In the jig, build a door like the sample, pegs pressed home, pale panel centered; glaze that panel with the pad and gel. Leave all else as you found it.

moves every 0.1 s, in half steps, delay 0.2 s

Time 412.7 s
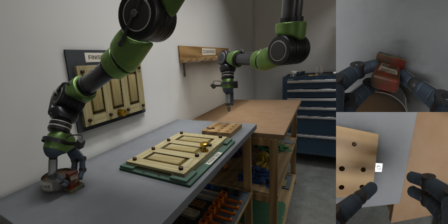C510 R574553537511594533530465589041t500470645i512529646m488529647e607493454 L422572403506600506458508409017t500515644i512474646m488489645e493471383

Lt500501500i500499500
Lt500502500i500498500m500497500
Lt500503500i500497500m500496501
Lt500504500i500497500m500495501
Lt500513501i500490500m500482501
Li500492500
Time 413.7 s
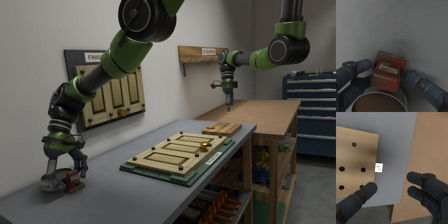C510 R574553537511594533530465589041t500470645i512529646m488529647e607493454 L422573403506600506458508409046t500530645i512464646m488471646e493471383

L502454499t500501500i500503500
L503430498
L510416493
L535412477
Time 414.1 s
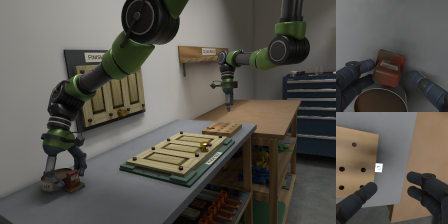C510 R574553537511594533530465589041t500470645i512529646m488529647e607493454 L422568403506600506459508409046t500532645i512468646m488469646e498475381

L565412457
L595422437
L612432426
L606448428
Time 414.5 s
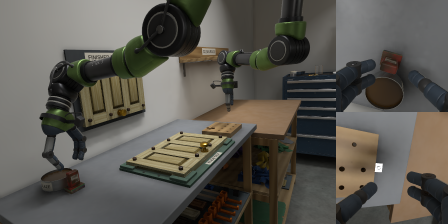C510 R574553537511594533530465589041t500470645i512529646m488529647e607493454 L429553399506600506458508409046t500532645i512469646m488469646e513485373

L586460441
L554476462
hold
hold
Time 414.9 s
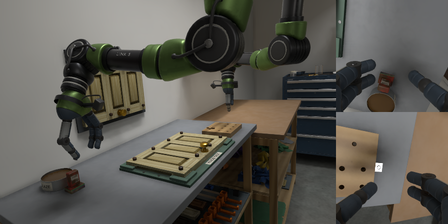C510 R574553537511594533530465589041t500470645i512529646m488529647e607493454 L444544388505600507458508409046t500532645i512469646m488469646e528491365

hold
hold
hold
L503498498
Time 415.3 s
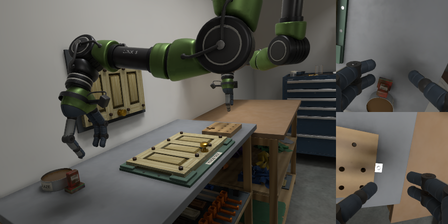C510 R574553537511594533530465589041t500470645i512529646m488529647e606493455 L447543386506600506458508409046t500532645i512469646m488469646e531491364

hold
L503498498
hold
hold
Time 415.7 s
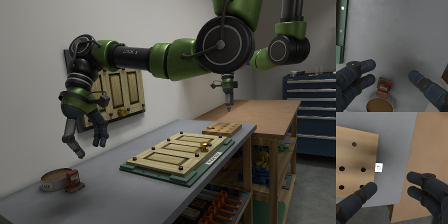C510 R574553537511594533530465589041t500470645i512529646m488529647e606493454 L448543386506600506458508409046t500532645i512469646m488469646e531491364

hold
hold
hold
hold
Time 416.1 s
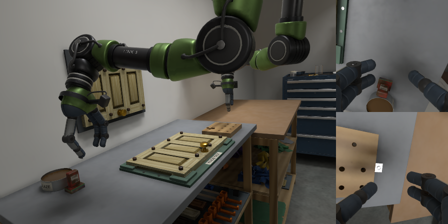C510 R574553537511594533530465589041t500470645i512529646m488529647e606493454 L448543386506600506458508409046t500532645i512469646m488469646e531491364

hold
hold
hold
hold
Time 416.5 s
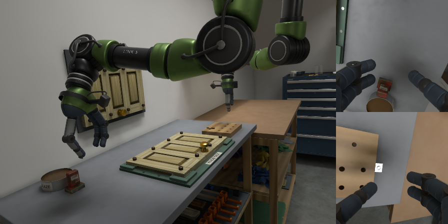C510 R574553537511594533530465589041t500470645i512529646m488529647e606493454 L448543386506600506458508409046t500532645i512469646m488469646e531491364

done
